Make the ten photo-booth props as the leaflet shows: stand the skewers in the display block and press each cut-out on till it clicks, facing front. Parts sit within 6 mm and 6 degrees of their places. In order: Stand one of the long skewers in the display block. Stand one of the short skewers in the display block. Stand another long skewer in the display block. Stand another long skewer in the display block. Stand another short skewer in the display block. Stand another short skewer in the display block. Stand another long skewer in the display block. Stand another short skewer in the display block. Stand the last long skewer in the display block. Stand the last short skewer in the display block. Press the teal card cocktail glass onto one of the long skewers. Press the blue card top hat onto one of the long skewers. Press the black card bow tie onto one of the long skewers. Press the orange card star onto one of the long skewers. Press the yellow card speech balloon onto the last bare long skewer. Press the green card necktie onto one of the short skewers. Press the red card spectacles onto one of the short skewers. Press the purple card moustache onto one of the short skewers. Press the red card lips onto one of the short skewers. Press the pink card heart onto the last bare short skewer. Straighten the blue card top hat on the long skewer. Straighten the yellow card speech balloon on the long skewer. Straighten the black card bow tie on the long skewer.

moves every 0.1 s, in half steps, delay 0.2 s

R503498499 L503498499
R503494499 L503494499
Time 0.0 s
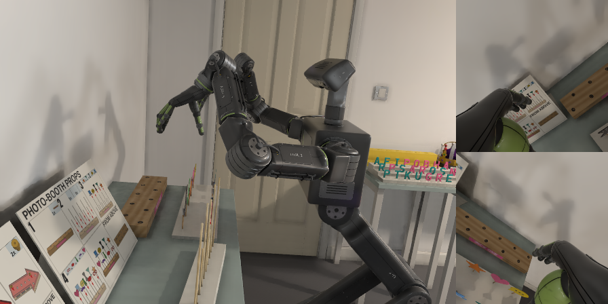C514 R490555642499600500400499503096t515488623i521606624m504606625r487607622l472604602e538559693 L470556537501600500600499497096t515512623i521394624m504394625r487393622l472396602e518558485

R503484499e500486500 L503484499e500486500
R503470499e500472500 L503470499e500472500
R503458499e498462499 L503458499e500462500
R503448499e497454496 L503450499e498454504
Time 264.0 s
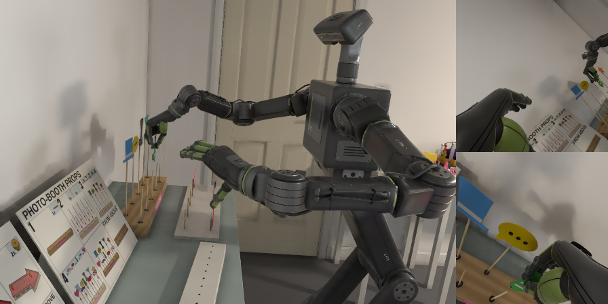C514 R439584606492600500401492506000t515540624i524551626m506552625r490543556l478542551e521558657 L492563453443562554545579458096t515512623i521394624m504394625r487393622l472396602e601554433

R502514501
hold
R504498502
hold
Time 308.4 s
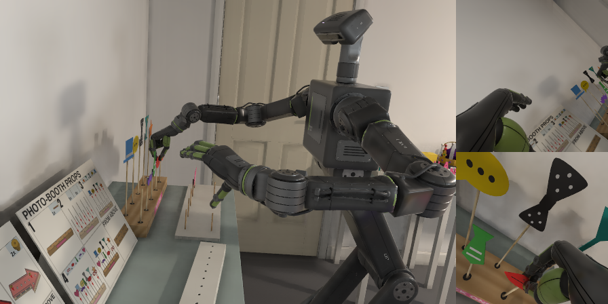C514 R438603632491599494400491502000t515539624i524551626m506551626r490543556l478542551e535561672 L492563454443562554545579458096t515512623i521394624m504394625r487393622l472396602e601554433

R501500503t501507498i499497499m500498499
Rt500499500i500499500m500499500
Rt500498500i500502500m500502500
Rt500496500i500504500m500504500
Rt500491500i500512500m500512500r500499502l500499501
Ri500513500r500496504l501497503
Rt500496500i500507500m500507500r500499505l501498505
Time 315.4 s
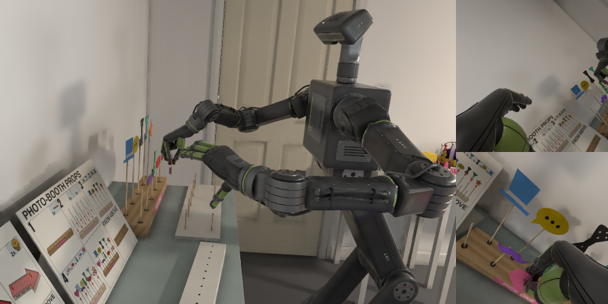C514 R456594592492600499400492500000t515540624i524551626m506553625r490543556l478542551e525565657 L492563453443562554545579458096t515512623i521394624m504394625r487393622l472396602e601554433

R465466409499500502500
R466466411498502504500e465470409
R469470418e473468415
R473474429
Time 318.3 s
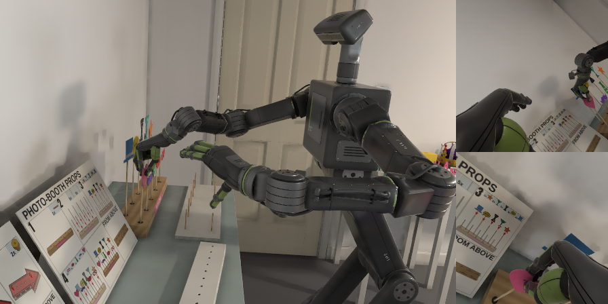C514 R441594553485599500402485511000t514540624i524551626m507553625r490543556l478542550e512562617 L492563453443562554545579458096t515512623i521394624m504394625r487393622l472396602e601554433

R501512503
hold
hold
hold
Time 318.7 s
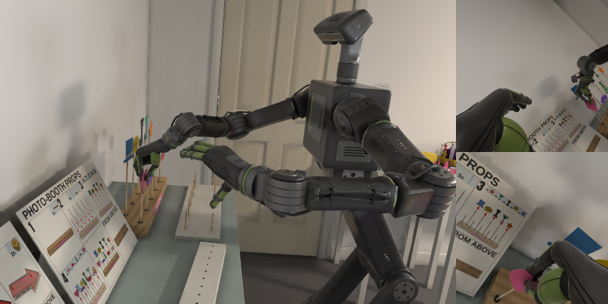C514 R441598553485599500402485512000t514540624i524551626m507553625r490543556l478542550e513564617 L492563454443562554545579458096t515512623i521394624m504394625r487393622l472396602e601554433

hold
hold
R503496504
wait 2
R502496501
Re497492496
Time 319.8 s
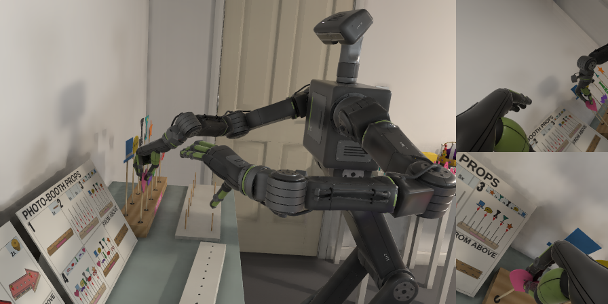C514 R441598553485599500402485512000t514540624i524551626m507553625r490543556l478542550e513563617 L492563454443562554545579458096t515512623i521394624m504394625r487393622l472396602e601554433

R501506503
R501508503
R502508501
R502510501
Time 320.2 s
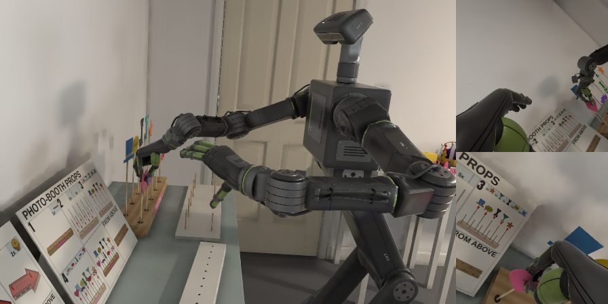C514 R441599553485599500402485512000t514540624i524551626m507553625r490543556l478542550e513563617 L492563454443562554545579458096t515512623i521394624m504394625r487393622l472396602e601554433

R501510503502500501500
R501508503
R502508501
R503498504
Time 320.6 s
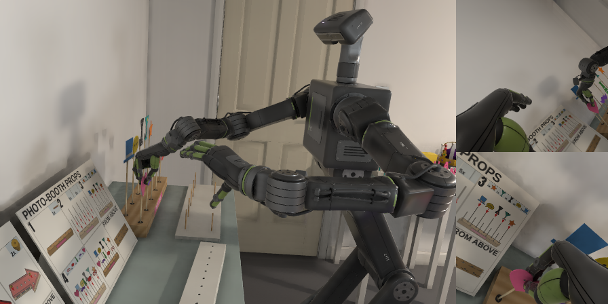C514 R440601553485599501402485511000t514540624i524551626m507553625r490543556l478542550e513564617 L492563453443562554545579458096t515512623i521394624m504394625r487393622l472396602e601554433

hold
R501498503
hold
hold
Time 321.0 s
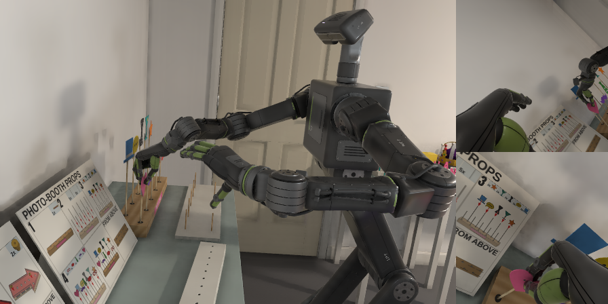C514 R440601553485599501402485511000t514540624i524551626m507553625r490543556l478542550e513564617 L492563454443562554545579458096t515512623i521394624m504394625r487393622l472396602e601554433

hold
R502496501496500495500
R500494500490500493500
R500494500492500494500
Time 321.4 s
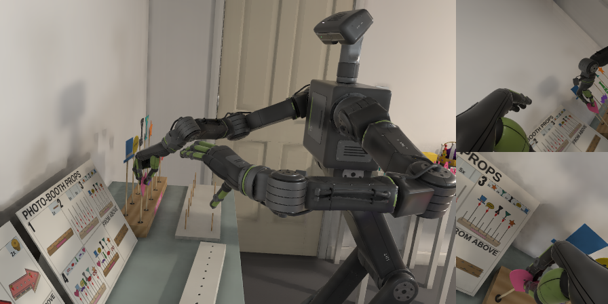C514 R440601553485599501402485511000t514540624i524551626m507553625r490543556l478542550e513564616 L492563453443562554545579458096t515512623i521394624m504394625r487393622l472396602e601554433

hold
R504498502
R504502502
hold
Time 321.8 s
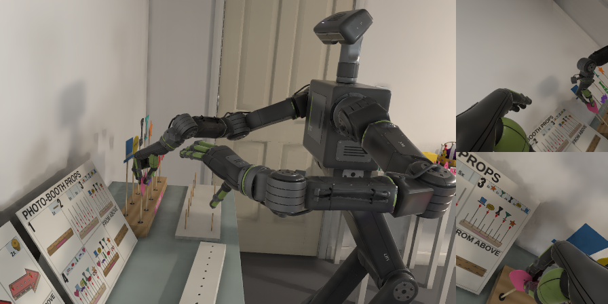C514 R440601553489599496401490512000t514540624i524551626m507553625r490543556l478542550e513564616 L492563454443562554545579458096t515512623i521394624m504394625r487393622l472396602e601554433

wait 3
R501500503
hold
hold
Rt501509497i499496498m499496498
Rt500503499i500498499m500498499
Rt500499500i500501500m500501500
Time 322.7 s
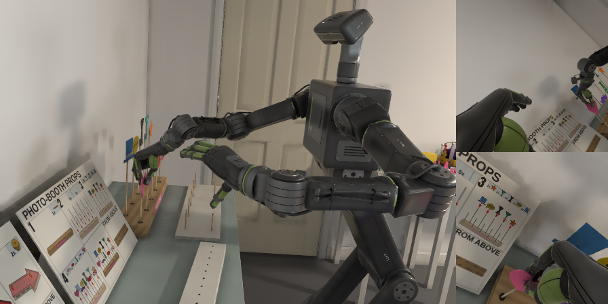C514 R440601553489599497401490512000t514540624i524551626m507553625r490543556l478542550e513564616 L492563454443562554545579458096t515512623i521394624m504394625r487393622l472396602e601554433

Rt500497500i500503500m500503500
Rt500495500i500505500m500505500
Rt501490500i500514500m500510500r500498504l500498504
Rt501493500i500510500m500507500l500499503
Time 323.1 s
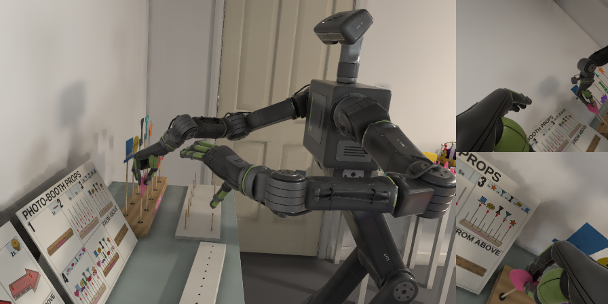C514 R440601553489599497401490512000t514538624i524552626m506554625r490543556l478542550e513564616 L492563454443562554545579458096t515512623i521394624m504394625r487393622l472396602e601554433

Rt501497501r500498507l501498506
R503494504r500500504l500499502
R503482504r500500502l500500502
R502464501r500500502l500500502
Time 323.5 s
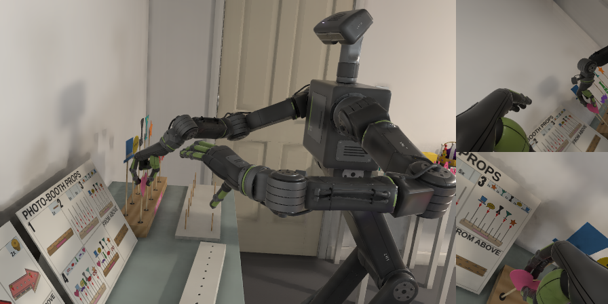C514 R440602553489599497401490512018t515530624i524563626m506563625r490541559l478541554e513564616 L492563453443562554545579458096t515512623i521394624m504394625r487393622l472396602e601554433

R502448501i500499500
R503436504r500500502
R508426515501496498500r500500502l501500502
R512420529503492499500
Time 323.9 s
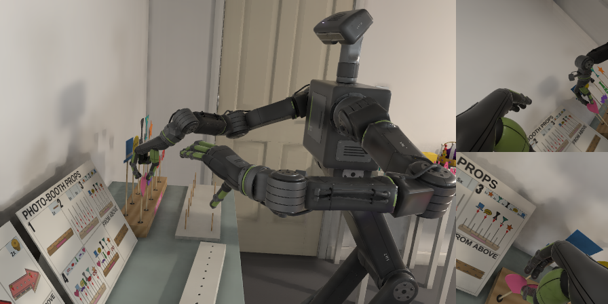C514 R440595553489599496401490512017t515531625i524563626m506563625r490541564l478540557e512562617 L492563454443562554545579458096t515512623i521394624m504394625r487393622l472396602e601554433

R503416540503492499500e487456532
R491416547502492496500r500499501l500499501
R472418548503490495500
R456430544502490496500
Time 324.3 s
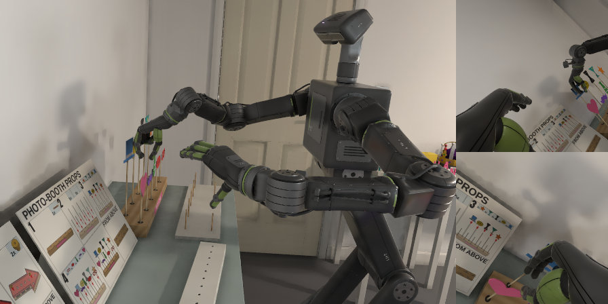C514 R442581557490599497401490508017t515531625i524562626m506563625r490541565l479540559e510555622 L492563453443562554545579458096t515512623i521394624m504394625r487393622l472396602e601554433

R445446530503492499500
R442462514503492499500
R455478499501494498500
R473490490
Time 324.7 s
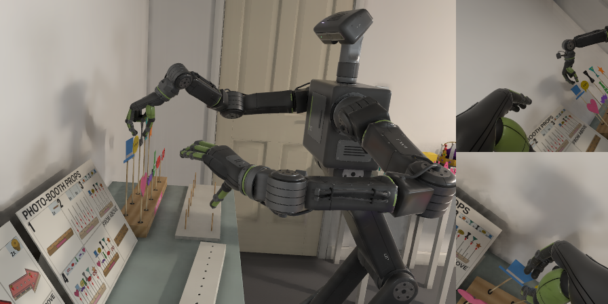C514 R432564567492600499400492500017t515531625i524562626m506563625r490540566l479539560e508544623 L492563454443562554545579458096t515512623i521394624m504394625r487393622l472396602e601554433

R489496492
hold
hold
hold
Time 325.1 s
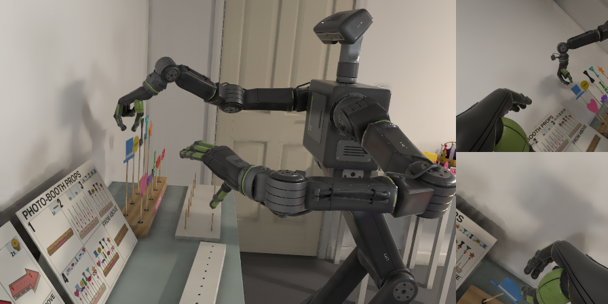C514 R425561565494600499400494498017t515531625i524562626m506563625r490540566l479539560e507538616 L492563453443562554545579458096t515512623i521394624m504394625r487393622l472396602e601554433

R504504502502506501500
R506510501502512501500
R509520500500516500500
R509528500500518500500
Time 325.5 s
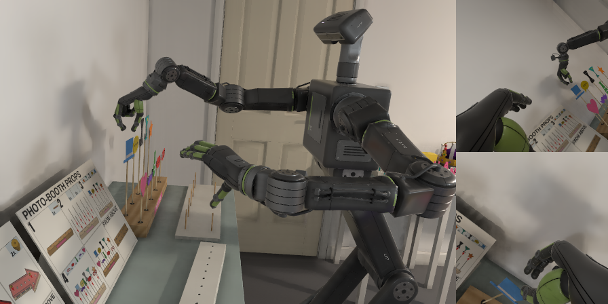C514 R425561566493600500400493499017t515531625i524562626m506563625r490540566l479539560e507539616 L492563454443562554545579458096t515512623i521394624m504394625r487393622l472396602e601554433

R506540501500512500500
R505548503
R503544504
R502530505
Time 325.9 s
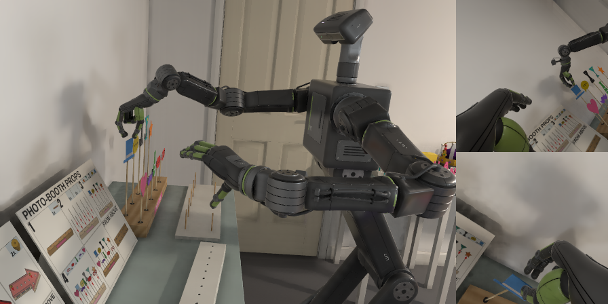C514 R426568565493600501401493510017t515531625i524562626m506563625r490540566l479539560e508542615 L492563453443562554545579458096t515512623i521394624m504394625r487393622l472396602e601554433

R503514504
hold
hold
hold
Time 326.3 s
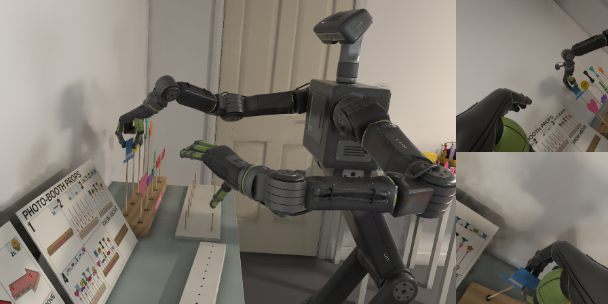C514 R426575565494600501401493511017t515531625i524562626m506563625r490540566l479539560e508547615 L492563454443562554545579458096t515512623i521394624m504394625r487393622l472396602e601554433

hold
R504496502
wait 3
Rt500506500i500494500m500495500
hold
Rt500506500i500494500m500495500
Rt500506500i500494500m500495500
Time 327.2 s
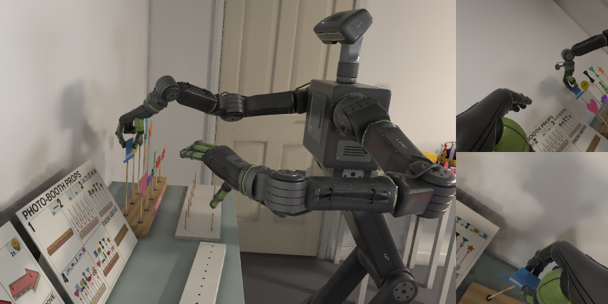C514 R426575565493600501401493511015t515532625i524561626m506562625r490540566l479539560e508546615 L492563453443562554545579458096t515512623i521394624m504394625r487393622l472396602e601554433

Rt500506500i500494500m500495500
Rt500505499i500495499m500495500
Ri499497499m500499500
Rt500509497i499496498m500498498r500500498l500501499
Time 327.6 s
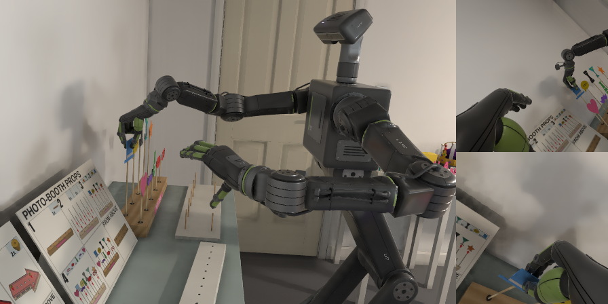C514 R426575565493600501401493511000t515539625i524554626m506555625r490540566l479539560e508546615 L492563454443562554545579458096t515512623i521394624m504394625r487393622l472396602e601554433

Rt501514495i498494498m499496497r500500497l501500497
Rt502515495m499494497r500500497
Ri498493497r500500497l501501497
R501496503498498499500m500494497r500500497l501500497
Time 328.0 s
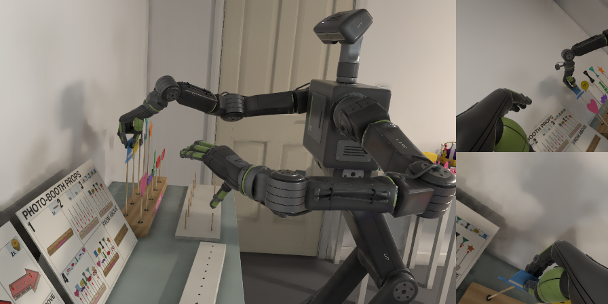C514 R426575565493600501401493511000t515540625i524552626m506554625r490540565l478539559e508546615 L492563454443562554545579458096t515512623i521394624m504394625r487393622l472396602e601554433

R496494503494494494500r500500497
R495492504492494494500r500500497l500500498
hold
R503498504r500501497l500500498
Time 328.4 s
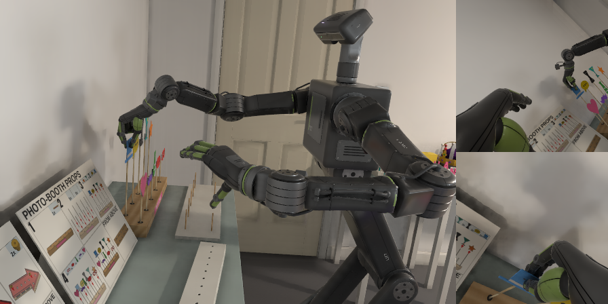C514 R426575565494600500401494509000t515541625i524552626m506554625r490540561l479539555e508546615 L492563453443562554545579458096t515512623i521394624m504394625r487393622l472396602e601554433

R504502502
R503504504l500501498
hold
Rr499501499
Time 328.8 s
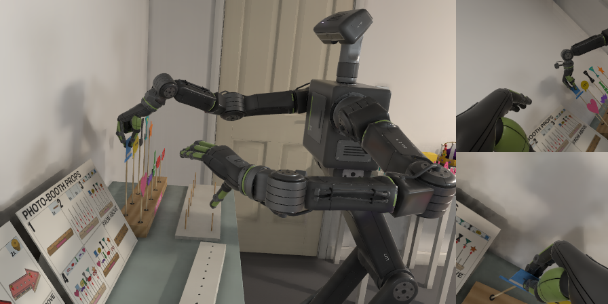C514 R425574565497600497400497508000t515541625i524552626m506554625r491540558l479539553e508546615 L492563454443562554545579458096t515512623i521394624m504394625r487393622l472396602e601554433

hold
Rr499501499l500501499
Rt501507498i499496499m500497499
Rt500501500i500499500m500499500r501499500l500499500
Rt500498500i500502500m500502500r501499501l500499501
